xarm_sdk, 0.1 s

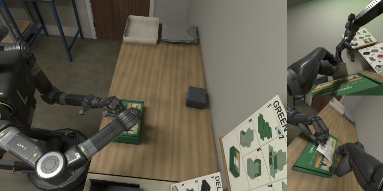R 580 -183 956, 0 0 -100, 43 90 0, 40, tips 15 19 124, 21 74 125, 4 75 125, -13 75 122, -27 77 109. L 528 -112 949, 73 -61 -31, -39 0 -92, 0, tips 16 -39 124, 21 -50 125, 4 -52 126, -12 -52 121, -28 -49 109. Base. Camera 522 -687 1822, 13 61 -78, 99 -16 4
right.set_servo_cartesian([580.3, -183.0, 955.7, -179.8, 0.0, 154.6])
right.set_gripper_position(355)
right.move_thumb(15.0, 19.3, 124.0)
right.move_index(21.0, 74.0, 125.1)
right.move_middle(4.0, 74.8, 124.9)
right.move_ring(-12.5, 75.0, 121.9)
right.move_little(-27.4, 77.3, 108.7)
left.set_servo_cartesian([527.8, -112.3, 949.2, -108.3, -13.8, -125.4])
left.set_gripper_position(0)
left.move_thumb(15.6, -39.4, 123.8)
left.move_index(21.4, -50.0, 124.6)
left.move_middle(4.2, -52.5, 125.8)
left.move_ring(-11.9, -52.3, 121.1)
left.move_little(-27.5, -48.6, 109.5)
base.move(0.0, 0.0, 0.0)

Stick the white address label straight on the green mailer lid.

right.set_servo_cartesian([585.8, -152.8, 944.2, -180.0, 0.1, 154.6])
right.set_gripper_position(357)
right.move_thumb(15.1, 19.1, 124.0)
right.move_index(20.9, 74.1, 125.2)
right.move_middle(3.9, 74.7, 124.8)
right.move_ring(-12.6, 74.9, 121.8)
left.set_servo_cartesian([521.4, -110.1, 934.7, -109.2, -14.7, -124.7])
left.move_thumb(16.6, -47.4, 120.8)
left.move_index(20.5, -43.0, 121.7)
left.move_middle(4.2, -49.5, 123.8)
left.move_ring(-12.6, -51.6, 120.5)
base.move(0.0, 0.1, 0.0)
